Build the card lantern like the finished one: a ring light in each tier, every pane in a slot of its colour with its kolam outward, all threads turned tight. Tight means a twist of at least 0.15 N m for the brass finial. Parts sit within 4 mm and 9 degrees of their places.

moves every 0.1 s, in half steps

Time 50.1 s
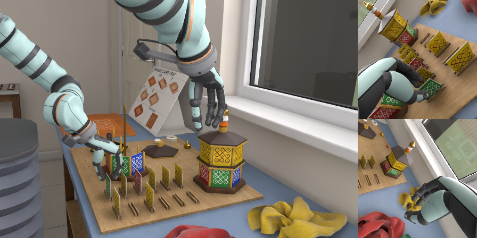C514 R513536389500600500564500577023t513521605i518557605m503557605e469476306 L458587438500600500409500459014t512474605i518447605m504448606e412542499

L498520501t500495500i500505500m500506500
L498512501t500495500i500505500m500506500
Lt500495500i500506500m500506500
Lt500495500i500506500m500506500
Lt500495500i500506500
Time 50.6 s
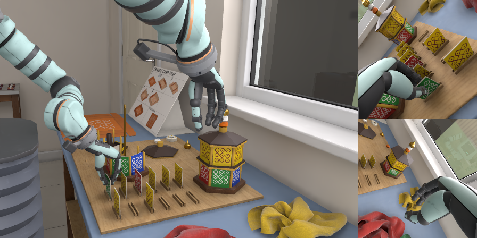C514 R513536389500600500564500577023t513521605i518557605m503557605e469476306 L458590438500600500409500458000t512468605i518454606m504456606e412542499

Lt500498499i500502499m500502499
Lt501494497i500503498m500502498
Lt501490496i499504497m500504497
L498494501t501489496i499505498
L498476501500502500500
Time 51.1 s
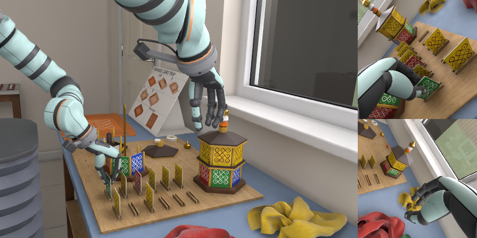C514 R513536389500600500564500577023t513521605i518557605m503557605e469476306 L458589438500600500409500458000t512466604i517456605m503456606e412542499

L498456501500506500500i500505498e511486510
L506430506500514500500e520468523
L515408512500524500500e526450536
L531396522500534500500e529428548
L549394535500538500500e526414557
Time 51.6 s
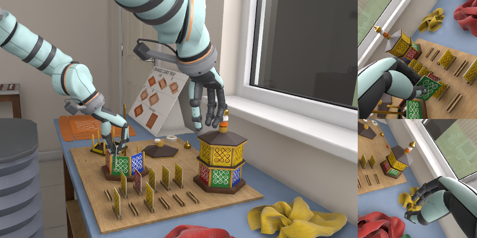C514 R513536389500600500564500577023t513521605i518557605m503557605e469476306 L464567442500600500402500479000t512466604i518456605m503456605e417532507

L558404553500542500500
L558418567499548498500
L546442589499554498500
L531466609500558500500
L515486617500560500500
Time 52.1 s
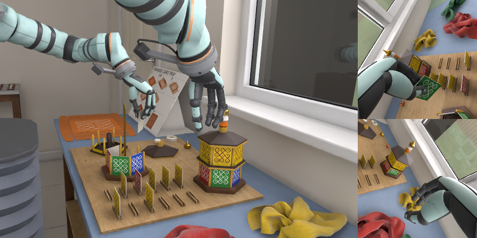C514 R513536389500600500564500577023t513521605i518557605m503557605e469476306 L477551465499600500404499528000t512466604i518456605m503456605e409512527

L504500619499562498500
L496510618499564498500e435486536
L489516610501568497500e454500521
L480524587501576497500e476512506
L470528560500582500500e498520494
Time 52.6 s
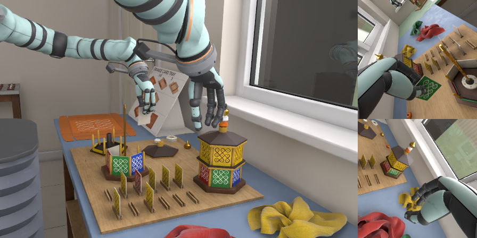C514 R513536389500600500564500577023t513521605i518557605m503557605e469476305 L475556494500600500440501580000t512466604i518456605m503456605e394509536

L458532520500586500500e513524487
L451538484500584500500
L453540471500576500500
L460540471502562499500
L475536480503542501500
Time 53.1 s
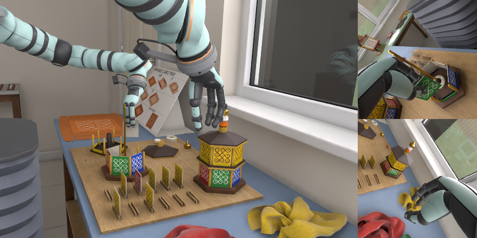C514 R513536389500600500564500577023t513521605i518557605m503557605e469476305 L464567491501600499503501600000t512466604i518456605m503456605e397515532

L486528490501522502500
L494514494m501505497
L496502498500502500500
L497498499
hold
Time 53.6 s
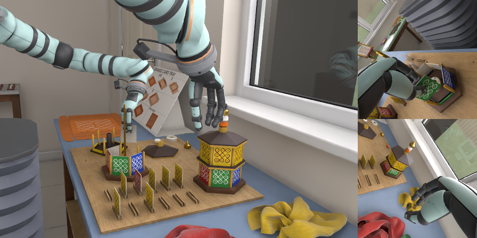C514 R513536389500600500564500577023t513521605i518557605m503557605e469476305 L463570490500600499510501600000t513466604i518456605m504457605e399518531

L497498499500502500500
L497500499500506500500
L499506498499510498500
L499518498501510497500
L497530499501506497500
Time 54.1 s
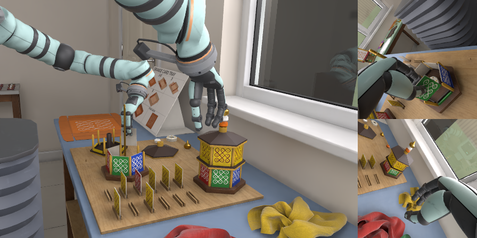C514 R513536389500600500564500577023t513521605i518557605m503557605e469476305 L463573490501600499516501599000t513466604i518456605m504457605e400519529

L497544499
L498552501500502500500
L498542501
L497528499
L497520499
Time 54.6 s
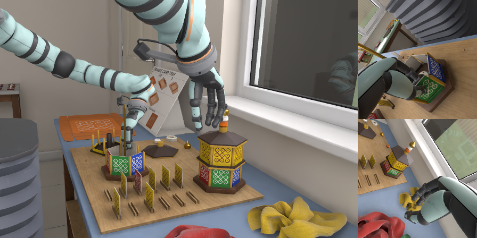C514 R513536389500600500564500577023t513521605i518557605m503557605e469476305 L463585490501600499518501598000t513466604i518456605m504457605e400525526

L497516499
hold
hold
L498498501
hold
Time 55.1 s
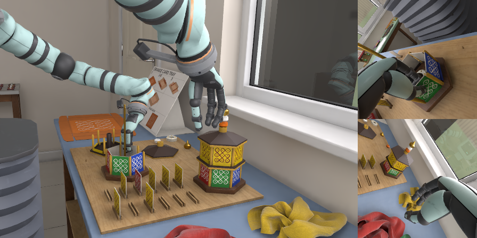C514 R513536389500600500564500577023t513521605i518557605m503557605e469476305 L463587490501600499518501598000t513466604i518456605m504457605e401526525

Lt500492498i500503499m500503499
L497496499t500497499i500501499m500501499
Lt500501500i500499500m500499500
L498496501t500502500i500499500m500499500
Lt500502500i500498500m500498500
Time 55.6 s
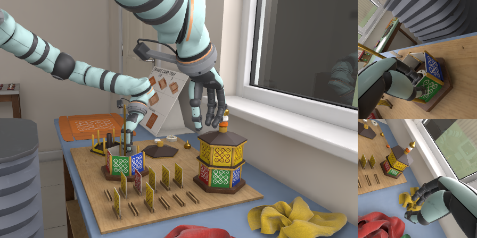C514 R513536389500600500564500577023t513521605i518557605m503557605e469476305 L463587490501600499517501598001t513468604i518454605m504455605e400526525

L497494499t500502500i500498500m500498500
L497490499t500505500i500494500m500493500
L497476499t500509500i500491500m500489500
L500460500500498500500t500508500i500492500
L506454501500484500500t500506500
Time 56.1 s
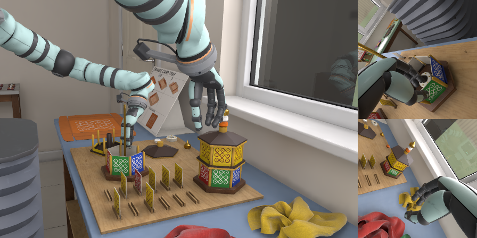C514 R513536389500600500564500577023t513521605i518557605m503557605e469476305 L464581490501600499515501599020t512476604i518445605m504444605e400524527

L517454501500468500500
L539446501500450500500
L558436498500434500500i500499500
L565434486500424500500
L559434473499418498500
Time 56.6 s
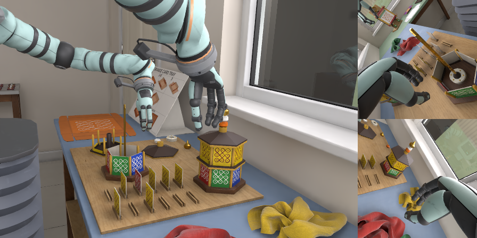C514 R513536389500600500564500577023t513521605i518557605m503557605e469476305 L477565488500600500459500591023t512478604i518443605m504443605e400517530

L541440454499416498500
L522450435500414500500
L505464420500416500500
L494476411499416498500
L489498407497416499500
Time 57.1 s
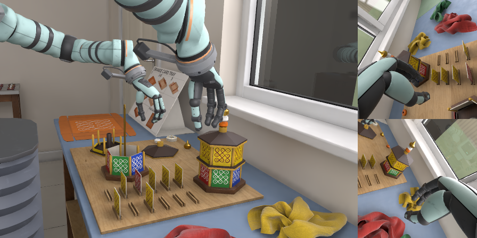C514 R513536389500600500564500577023t513521605i518557605m503557605e469476305 L480556468500600501406499534023t512478604i518443605m504443605e405511529

L487522411497416499500
L484548417499420498500
L481572424499428498500
L484586443499440498500
L487590466500452500500
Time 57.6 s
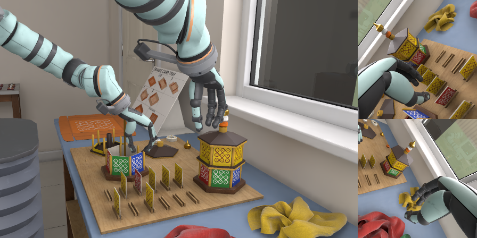C514 R513536389500600500564500577023t513521605i518557605m503557605e469476306 L477574448501600500405500469023t512478604i518443605m504443605e417529508

L491574482500468500500
L494552494500482500500
L496526501
hold
hold
hold
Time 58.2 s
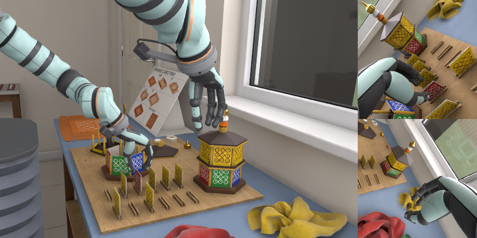C514 R513536389500600500564500577023t513521605i518557605m503557605e469476306 L476583446500600500409500458023t512478604i518443605m504443605e416537501

L498512501t500495500i500504500m500505500e503498501
L498526501e502500499
L497528502t500495500m500505500
L498522504t500496500i500504500m500505500
L498512501500500500500t500496500m500505500
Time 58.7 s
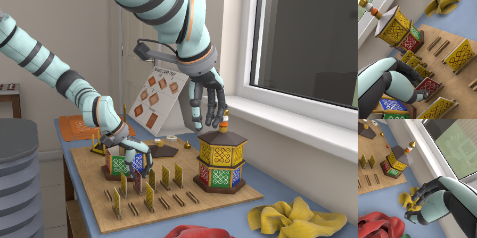C514 R513536389500600500564500577023t513521605i518557605m503557605e469476306 L476590447500600500409500458012t513473604i518447605m504449605e415538501

Lt500496500i500504500m500505500
Lt500496500i500504500m499505500
Lt500496500i500504500m499505500
Lt500495500i500504500m500505500
Lt500495500i500504500
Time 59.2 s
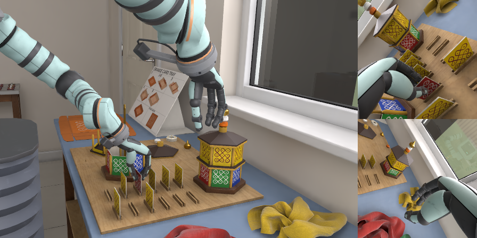C514 R513536389500600500564500577023t513521605i518557605m503557605e469476306 L477590447500600500409500458002t513468605i518453605m503455606e415538500

Lt500500499i500505500m500501499
Lt500497499i499502500m500503499
Lt501493498i499502499m500504498
L498494501t501488496i499503498m500505498
L497478499500502500500t501487495i500505497
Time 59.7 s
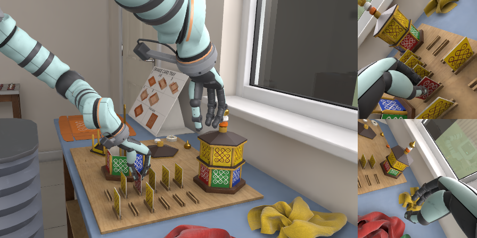C514 R513536389500600500564500577023t513521605i518557605m503557605e469476306 L477590447500600500409500458000t513467605i517456605m503456606e415538501

L498458501500508500500m501506497
L502434506500524500500
L507416510500542500500t501489496i499506498e515438552
L515406519500558500500e513414568
L525400531500572500500
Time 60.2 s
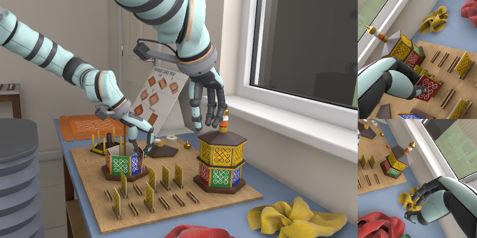C514 R513536389500600500564500577023t513521605i518557605m503557605e469476306 L479572449500600500401500487000t513466604i518455605m504457606e418526511

L535406539498580501500
L542422546498582501500
L549444556500584500500
L555466562499586498500
L560492566497586499500
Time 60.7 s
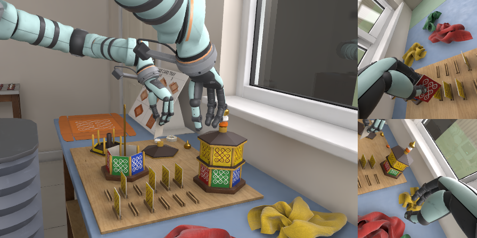C514 R513536389500600500564500577023t513521605i518557605m503557605e469476305 L491555462499600501421499561000t513466604i517455605m504457606e417505523

L557512568499586498500
L535522561499588498500
L510524551497590499500t499489496i500507497
L483520540499590498500
L460518531499592498500
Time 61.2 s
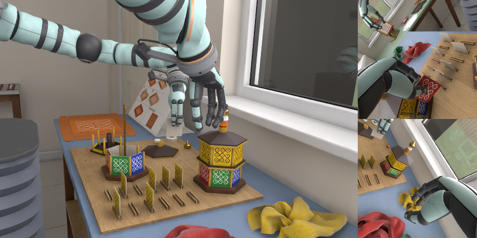C514 R514536389500600500564500577023t513521605i518557605m503557605e469476305 L499560477500600499492501600000t513466604i518455605m504457606e428510509

L440514522500592500500
L427512517502590499500
L422514515502588499500
L422516515503588501500
L433518511503580501500
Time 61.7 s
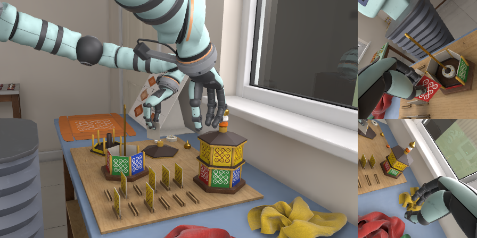C514 R513536389500600500564500577023t513521605i518557605m503557605e469476305 L481565482500600498569501572000t513466604i518455605m504457606e428512507

L448522508501566502500
L467522505502546503500
L482518502503526501500
L491508501503512501500
hold
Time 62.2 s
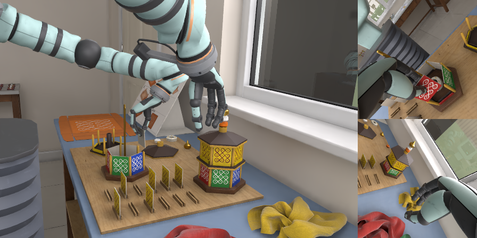C514 R513536389500600500564500577023t513521605i518557605m503557605e469476305 L474570483499600499591501541000t513466604i518455605m504457606e428514507

L497498502500500500500
hold
hold
L497500499498506501500
L496502501495512503500
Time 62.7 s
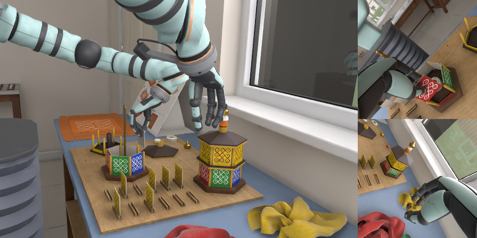C514 R513536389500600500564500577023t513521605i518557605m503557605e469476305 L474571483498600499592502539000t513466604i518455605m504457606e428514506

L496502501494512502500
L496504501494512502500
L496516501497510502500
L496528501498506501500
L498542501
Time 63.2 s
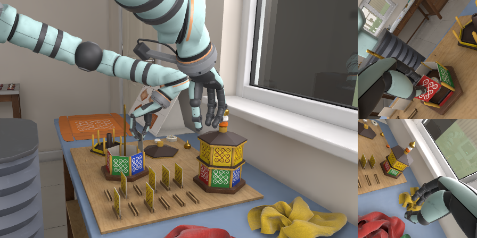C514 R513536389500600500564500577023t513521605i518557605m503557605e469476305 L473575483495600495595506530000t513466604i518455605m504457606e429516503

L498552501
L497542499
L496528501
L497518502
L496514501
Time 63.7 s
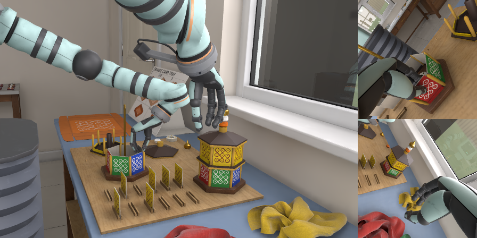C514 R513536389500600500564500577023t513521605i518557605m503557605e469476305 L473586483495600494595506530000t513466604i518455605m504457606e430522496

L496508501
hold
hold
hold
hold
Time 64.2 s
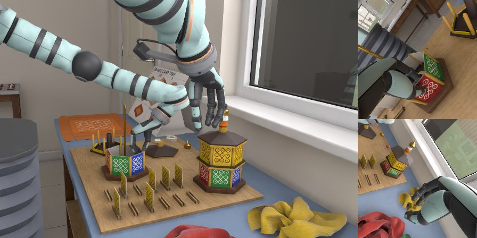C514 R513536389500600500564500577023t513521605i518557605m503557605e469476306 L473587483496600495595506530000t513466604i518456605m504457606e430523495

L497496499t500493498i499504499m500504499
Lt500498500i500501500m500501500
Lt500501500i500499500m500499500
L497496502t500501500i500499500
L497494502t500502499i500498499m500498499
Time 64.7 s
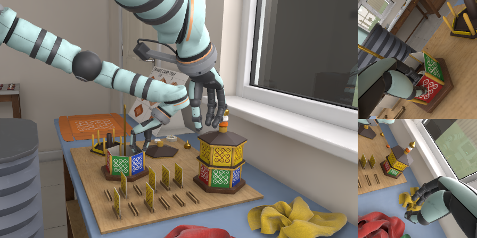C514 R513536389500600500564500577023t513521605i518557605m503557605e469476305 L473587483496600495595506530000t513468605i518454605m504456606e430523495

L496492501500498500500t500502500i500497500m500497500
L496480501500488500500t500507500i500493500m500491500
L496468501500474500500t500512500i500488500m500488499
L497466502500468500500t500516500i500484500m500485499
L496470505503466501500t500511500i500489501m500488500
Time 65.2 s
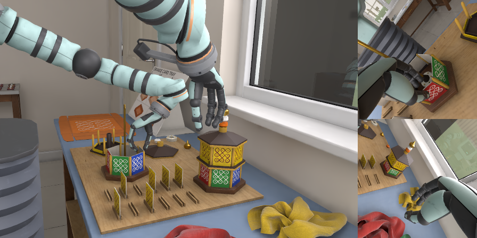C514 R513536389500600500564500577023t513521605i518557605m503557605e469476305 L473581483496600495589506545024t513479605i518442605m504443605e428521501

L494474513505462504500i500494500
L494478520505460504500m500497500
L493480526505458504500t500501500
L492480532506456506500t500501500
L488482537507454507500
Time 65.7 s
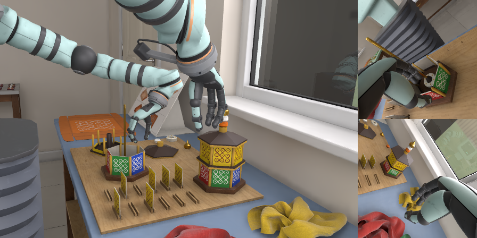C514 R513536389500600500564500577023t513521605i518557605m503557605e469476305 L472576489494600499565505576036t513485605i518436605m503436605e422519511

L486484540505452508500
L485486536504460507500
L489490527502472503500
L494494513501484502500
hold
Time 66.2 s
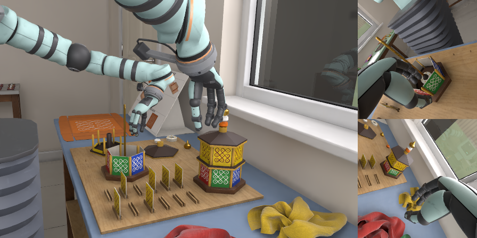C514 R513536389500600500564500577023t513521605i518557605m503557605e469476305 L470573497489599500537504593037t513485605i518436605m503436605e415518519

L497496499
hold
hold
Lt500503500i499496501m500503498
Lt500510501i498488502m500515490
Lt500519500i496480500m501525474
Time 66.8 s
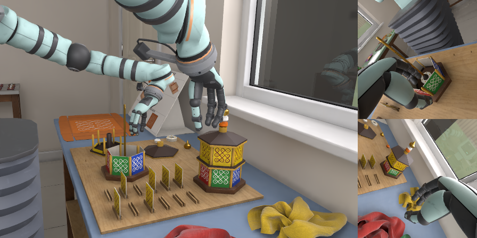C514 R513536389500600500564500577023t513521605i518557605m503557605e469476305 L470573497489599500537504593040t513489605i517431606m503442602e415518519

Lt500521499i496481498m502523467
Lt500516498i497487497m501512472
Lm501501485
Lm500500492
Lm500500495
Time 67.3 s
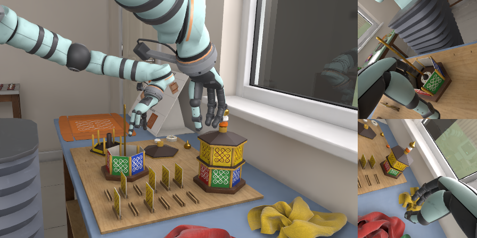C514 R513536389500600500564500577023t513521605i518557605m503557605e469476305 L470573497489599500537504593061t513510603i513411604m505463565e415518519

L497498499500498500500t500494501i499502501m500501497
L497494502501490502500t500488501i499508501
L493490504502476503500t500485501i500511501
L485488514503456508500t500488500i500512500
L473488528503438512500t500489500i500513500
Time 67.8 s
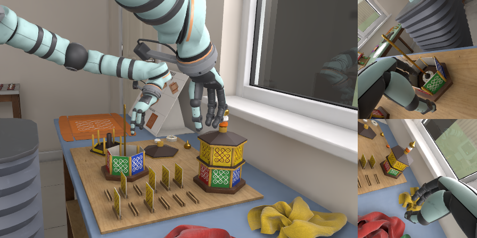C514 R513536389500600500564500577023t513521605i518557605m503557605e469476305 L469572498486599499518503598040t513496605i513423605m505463562e411518523

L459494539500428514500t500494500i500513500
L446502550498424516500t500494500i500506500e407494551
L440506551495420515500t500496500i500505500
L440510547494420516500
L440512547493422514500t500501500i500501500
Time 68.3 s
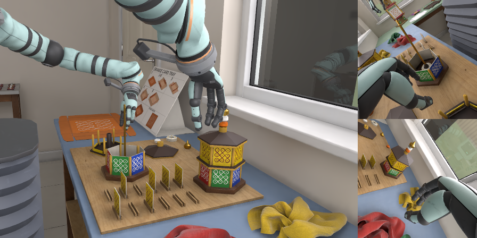C514 R513536389500600500564500577023t513521605i518557605m503557605e469476305 L455573510477596483448502585025t513487605i513435605m505463562e384516536

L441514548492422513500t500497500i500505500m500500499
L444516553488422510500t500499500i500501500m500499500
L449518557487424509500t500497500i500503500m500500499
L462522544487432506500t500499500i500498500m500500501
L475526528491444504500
